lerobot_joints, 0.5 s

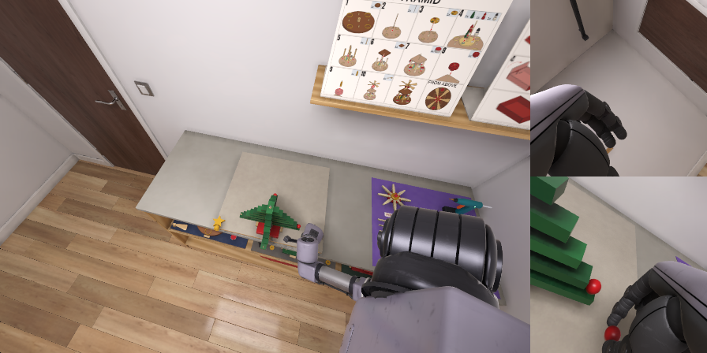R joints -30 3 85 -40 -62 112, 172 -393 92, 0 0 -100, 1 -100 0, 5, tips 15 32 124, 22 60 125, 5 44 69, -11 41 61, -27 38 56. L joints -14 9 135 0 -40 0, 478 295 495, 69 8 -72, -73 12 -68, 42, tips 15 -18 124, 23 -76 125, 5 -75 125, -13 -76 122, -34 -76 109. Torso joints 795. Base. Head -60 58. Camera 194 -60 1045, 27 -46 -84, -87 -50 0
{"right_j1.pos": -29.7, "right_j2.pos": 2.9, "right_j3.pos": 84.7, "right_j4.pos": -39.7, "right_j5.pos": -62.0, "right_j6.pos": 112.3, "right_grip.pos": 5, "right_thumb_x.pos": 14.6, "right_thumb_y.pos": 32.1, "right_thumb_z.pos": 124.1, "right_index_x.pos": 21.6, "right_index_y.pos": 60.2, "right_index_z.pos": 125.4, "right_middle_x.pos": 5.0, "right_middle_y.pos": 43.7, "right_middle_z.pos": 68.9, "right_ring_x.pos": -11.5, "right_ring_y.pos": 41.1, "right_ring_z.pos": 61.3, "right_little_x.pos": -27.3, "right_little_y.pos": 38.4, "right_little_z.pos": 55.5, "left_j1.pos": -14.2, "left_j2.pos": 8.6, "left_j3.pos": 134.7, "left_j4.pos": -0.1, "left_j5.pos": -40.3, "left_j6.pos": 0.2, "left_grip.pos": 44, "left_thumb_x.pos": 15.2, "left_thumb_y.pos": -18.1, "left_thumb_z.pos": 124.2, "left_index_x.pos": 23.1, "left_index_y.pos": -75.6, "left_index_z.pos": 125.2, "left_middle_x.pos": 5.0, "left_middle_y.pos": -75.3, "left_middle_z.pos": 125.1, "left_ring_x.pos": -13.4, "left_ring_y.pos": -76.3, "left_ring_z.pos": 121.8, "left_little_x.pos": -34.2, "left_little_y.pos": -76.5, "left_little_z.pos": 109.4, "t1.pos": 795.5, "forward.pos": 0.0, "left.pos": 0.0, "turn_left.pos": 0.0, "pan.pos": -60.2, "tilt.pos": 57.6}

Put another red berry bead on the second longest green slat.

{"right_j1.pos": -37.8, "right_j2.pos": 2.1, "right_j3.pos": 113.4, "right_j4.pos": -32.1, "right_j5.pos": -88.0, "right_j6.pos": 115.1, "right_grip.pos": 0, "right_thumb_x.pos": 15.7, "right_thumb_y.pos": 36.5, "right_thumb_z.pos": 122.9, "right_index_x.pos": 21.6, "right_index_y.pos": 56.3, "right_index_z.pos": 123.8, "right_middle_x.pos": 5.0, "right_middle_y.pos": 43.7, "right_middle_z.pos": 68.8, "right_ring_x.pos": -11.4, "right_ring_y.pos": 41.2, "right_ring_z.pos": 61.3, "right_little_x.pos": -27.0, "right_little_y.pos": 38.4, "right_little_z.pos": 55.4, "left_j1.pos": -14.2, "left_j2.pos": 8.6, "left_j3.pos": 134.7, "left_j4.pos": -0.1, "left_j5.pos": -40.3, "left_j6.pos": 0.1, "left_grip.pos": 44, "left_thumb_x.pos": 15.3, "left_thumb_y.pos": -18.0, "left_thumb_z.pos": 124.2, "left_index_x.pos": 22.9, "left_index_y.pos": -75.2, "left_index_z.pos": 125.2, "left_middle_x.pos": 5.0, "left_middle_y.pos": -74.8, "left_middle_z.pos": 125.3, "left_ring_x.pos": -13.7, "left_ring_y.pos": -76.0, "left_ring_z.pos": 121.7, "left_little_x.pos": -34.4, "left_little_y.pos": -76.3, "left_little_z.pos": 109.5, "t1.pos": 795.4, "forward.pos": 0.0, "left.pos": 0.1, "turn_left.pos": 0.0, "pan.pos": -60.2, "tilt.pos": 57.6}
